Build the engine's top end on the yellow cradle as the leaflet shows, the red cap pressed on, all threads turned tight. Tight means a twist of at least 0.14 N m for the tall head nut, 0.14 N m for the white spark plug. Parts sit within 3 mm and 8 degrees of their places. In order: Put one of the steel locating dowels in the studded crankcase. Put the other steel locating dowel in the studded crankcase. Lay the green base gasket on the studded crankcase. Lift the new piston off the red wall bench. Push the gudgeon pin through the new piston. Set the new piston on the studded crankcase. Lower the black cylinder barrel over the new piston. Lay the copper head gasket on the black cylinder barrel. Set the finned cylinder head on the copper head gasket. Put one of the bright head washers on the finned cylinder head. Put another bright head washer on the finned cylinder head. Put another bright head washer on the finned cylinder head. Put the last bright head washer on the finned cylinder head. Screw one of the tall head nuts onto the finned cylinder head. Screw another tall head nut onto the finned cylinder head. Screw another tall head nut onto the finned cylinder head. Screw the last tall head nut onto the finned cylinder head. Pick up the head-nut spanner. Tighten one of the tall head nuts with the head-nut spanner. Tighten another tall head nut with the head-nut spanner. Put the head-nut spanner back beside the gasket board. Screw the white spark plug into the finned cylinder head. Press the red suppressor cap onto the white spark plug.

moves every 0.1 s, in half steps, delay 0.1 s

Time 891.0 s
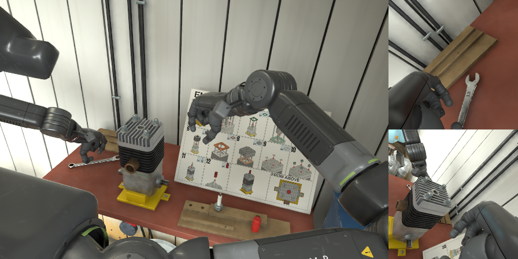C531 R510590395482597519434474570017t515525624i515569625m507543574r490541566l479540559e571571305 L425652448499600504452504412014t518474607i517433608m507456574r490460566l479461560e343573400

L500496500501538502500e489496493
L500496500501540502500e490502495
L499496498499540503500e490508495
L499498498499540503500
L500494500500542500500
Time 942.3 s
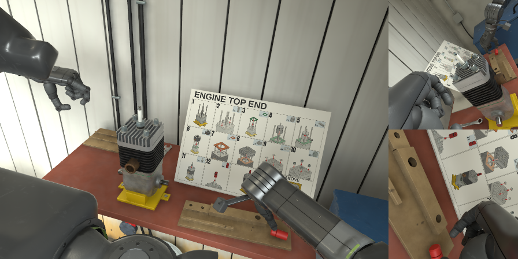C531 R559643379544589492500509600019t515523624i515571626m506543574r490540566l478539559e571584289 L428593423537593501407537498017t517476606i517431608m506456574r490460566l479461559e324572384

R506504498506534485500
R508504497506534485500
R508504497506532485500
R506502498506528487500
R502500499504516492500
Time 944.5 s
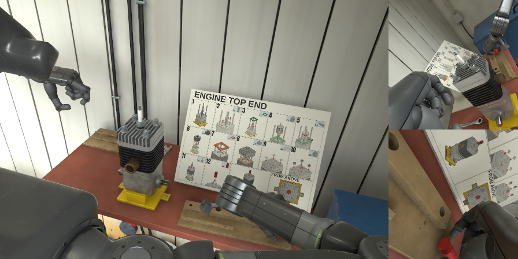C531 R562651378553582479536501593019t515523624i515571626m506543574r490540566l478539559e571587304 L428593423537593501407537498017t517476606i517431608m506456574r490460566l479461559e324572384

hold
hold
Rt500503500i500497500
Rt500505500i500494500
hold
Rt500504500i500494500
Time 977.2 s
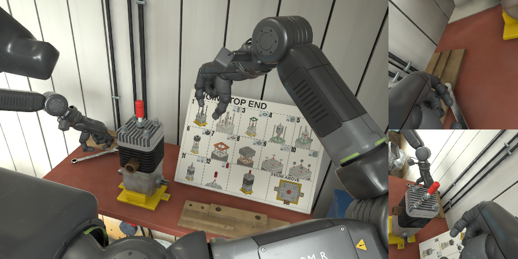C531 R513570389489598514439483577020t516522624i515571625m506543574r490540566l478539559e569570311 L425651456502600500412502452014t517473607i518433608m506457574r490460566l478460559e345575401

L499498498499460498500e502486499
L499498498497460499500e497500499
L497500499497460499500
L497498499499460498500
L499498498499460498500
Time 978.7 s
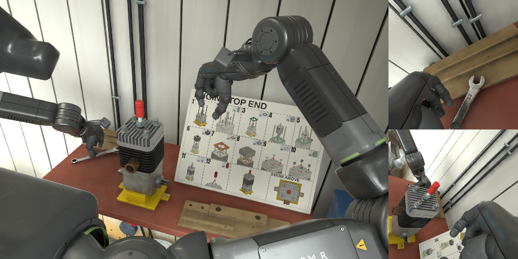C531 R513570389489598514439483577020t516522624i515571625m506543574r490540566l478539559e569570311 L425652456507600502498502400014t517473607i518433608m506457574r490460566l478460559e350577404

L497502499499460496500
L499500498499462496500
L499500498499462498500
L499500498499464498500
L499498498499476498500
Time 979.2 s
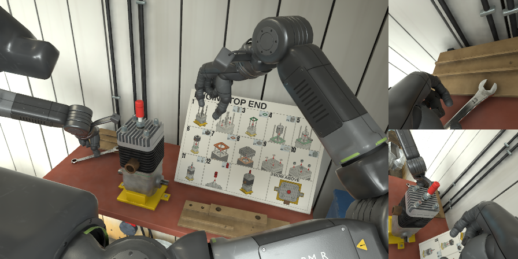C531 R513570389489598514439483577020t516522624i515571625m506543574r490540566l478539559e569570311 L425653456509600504533501406014t517473607i518433608m506457574r490460566l478460559e357579407

hold
hold
hold
L496506499500496500500e507496502
L494512500500492500500
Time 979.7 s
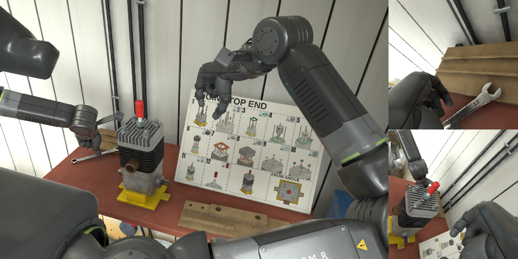C531 R513570389489598514439482577020t516522624i515571625m506543574r490540566l478539559e569570311 L425653456509599504543500410014t517473607i518433608m506457574r490460566l478460559e359580407

L494520500500488500500
L494524500500486500500
L494520502500490500500
L496512501
hold
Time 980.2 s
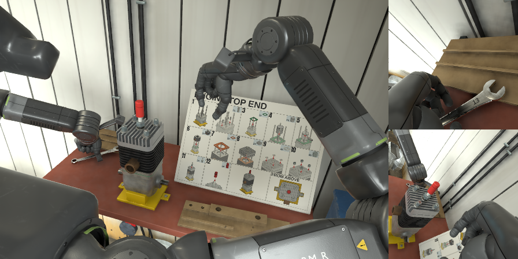C531 R513570389489598514439482577020t516522624i515571625m506543574r490540566l478539559e569570311 L423658457509599505552500414014t517473607i518433608m506457574r490460566l478460559e362582408

hold
hold
Lt500495500i500505500
hold
Li500505500
Li501505500
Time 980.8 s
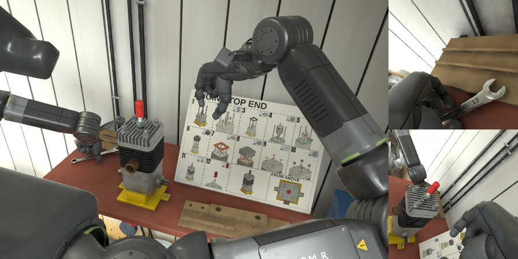C531 R513570389489598514439482577020t516522624i515571625m506543574r490540566l478539559e569570311 L423659457509599505552500414008t517470607i518436608m506457574r490460566l478460559e362582408

Li501505500
Lt501498500i501505500
Lt500497500i500505500
Lt501500499i500501499
Lt500498498i500503498m500500499r500500499l501500499
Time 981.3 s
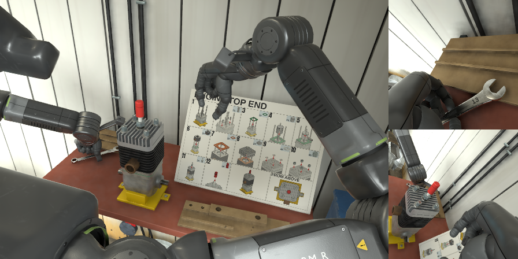C531 R513570389489598514439482577020t516522624i515571625m506543574r490540566l478539559e569570311 L423659457509599505552500414003t517467607i519442609m506457574r490460566l478460559e362582408

Lt501496497i501504497m500500497r500500497l501500497
hold
Lt500496499i501506498m500500497r500500497
Lm500500497r500500497l500500498
Lm500500497l500499498
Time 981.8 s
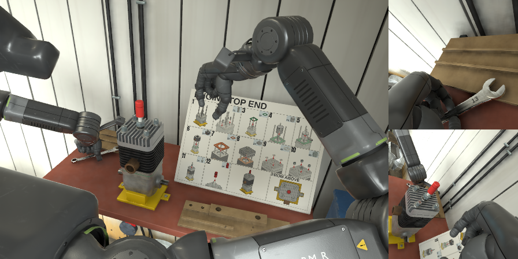C531 R513570389489598514439482577020t516522624i515571625m506543574r490540566l478539559e569570311 L423659457509599505552500414002t518466606i519442608m506457571r490460563l479460556e362582408

Lt500496498i501505497m500500497r500500497l501499498
Lm500500497r500500497l500499498
hold
Lt501493497i502508496m500500497r500499498l500500498
Lt501489494i502511493m500499498l500499498
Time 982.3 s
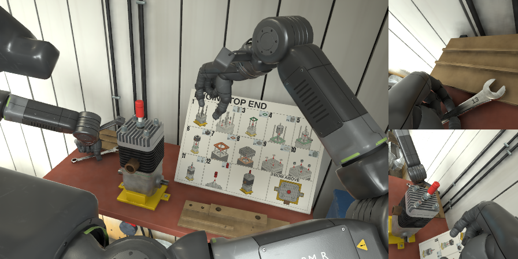C531 R513570389489598514439482577020t516522624i515571625m506543574r490540566l478539559e569570311 L423659457509599505552500414002t517466606i519443608m506457566r490460558l479459553e362582408

Li502512493m500499498
L499496498t501488494i502512493m500499498r499499499
L499492498
L499488498t501489495r500499499
L497486499
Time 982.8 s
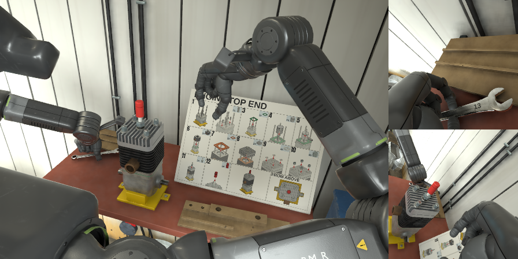C531 R513570389489598514439482577020t516522624i515571625m506543574r490540566l478539559e569570311 L423658457509600505552500414001t516465606i523444608m506455563r490458557l478458551e362582408

L497486499
L497480499
L499474498
L500472500t504489495r499499499
L499478498
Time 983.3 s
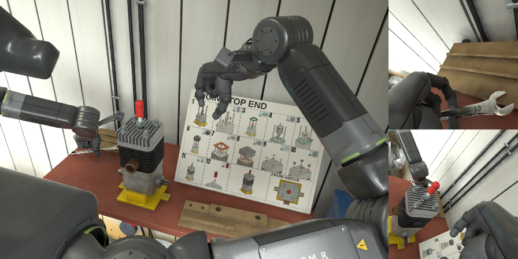C531 R513570389489598514439482577020t516522624i515571625m506543574r490540566l478539559e569570311 L423654457509599505552500414001t516465606i523444608m506455563r490458556l478458551e361580408

L497486499
L497492499
hold
hold
hold
Lt504491496i498510494
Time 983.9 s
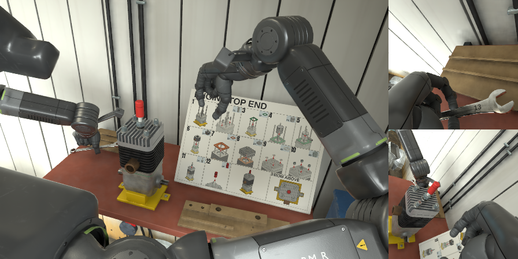C531 R513570389489598514439482577020t516522624i515571625m506543574r490540566l478539559e569570311 L423652457509599505552500414001t516465606i523444608m506455563r490457556l478458551e360579408

Lt504492497i497509495
Lt504493497
Lt503493497i499508496
Lt501493497i501506497
Lt500492496i501507496
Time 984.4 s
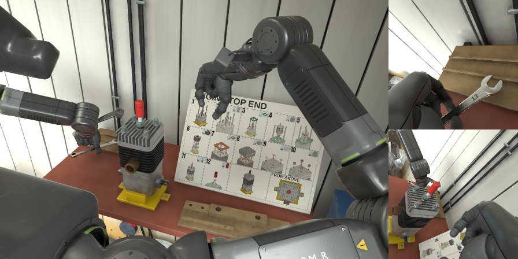C531 R513570389489598514439482577020t516522624i515571625m506543574r490540566l478539559e569570311 L423652457509599505552500414002t520466607i518443608m506455563r490457556l478458551e360579408

Lt500491496i502509495
hold
hold
L502488495501502502500
L505478490501506502500
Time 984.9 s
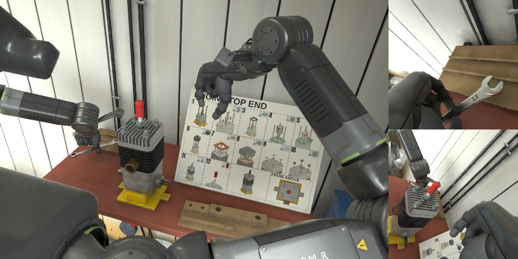C531 R513570389489598514439482577020t516522624i515571625m506543574r490540566l478539559e569570311 L423651456508600505551500414002t519466607i519443609m506455563r490457556l478458551e361579408

L510458480499514504500e499472498
L513442470498520507500e496460495
L520422461500526511500e500452494
L523412456498530511500e499452492
L526406453496532512500e499450490
